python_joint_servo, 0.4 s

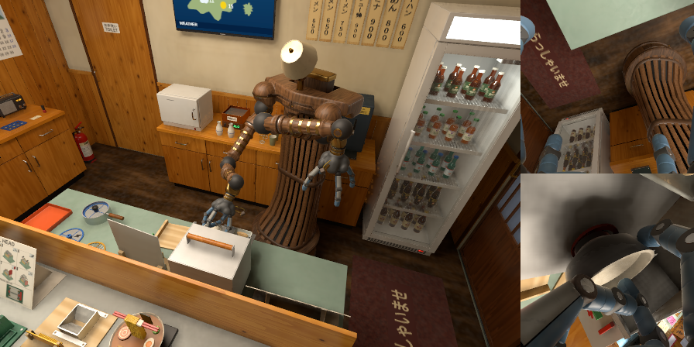R joints 7 45 -56 93 6 -86 48, 832 100 194, 70 9 -71, 71 5 70, 0, tips 0 31 145, 60 -1 181, 0 32 179, -59 0 181. L joints -21 109 66 110 -117 -104 44, 485 521 542, -1 0 -100, 77 -64 0, 195, tips 0 110 179, 110 0 179, 0 -110 179, -110 0 179. Torso joints 369. Base. Camera 1414 937 1319, -60 -53 -60, -68 73 3
right.servo_j([0.114, 0.783, -0.970, 1.629, 0.106, -1.499, 0.838])
right.gripper.move(0.000)
right.move_thumb(0.000, 0.031, 0.145)
right.move_index(0.060, -0.001, 0.181)
right.move_middle(0.000, 0.032, 0.179)
right.move_ring(-0.059, 0.000, 0.181)
left.servo_j([-0.374, 1.903, 1.157, 1.918, -2.039, -1.823, 0.773])
left.gripper.move(0.195)
left.move_thumb(0.000, 0.110, 0.179)
left.move_index(0.110, 0.000, 0.179)
left.move_middle(0.000, -0.110, 0.179)
left.move_ring(-0.110, 0.000, 0.179)
torso.move(0.369)
base.move(0.000, 0.000, 0.000)

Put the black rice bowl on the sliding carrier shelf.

right.servo_j([0.111, 0.784, -0.973, 1.620, 0.104, -1.499, 0.835])
right.move_index(0.060, 0.000, 0.180)
right.move_middle(0.000, 0.036, 0.179)
right.move_ring(-0.060, 0.001, 0.180)
left.servo_j([-0.375, 1.902, 1.158, 1.916, -2.038, -1.823, 0.775])
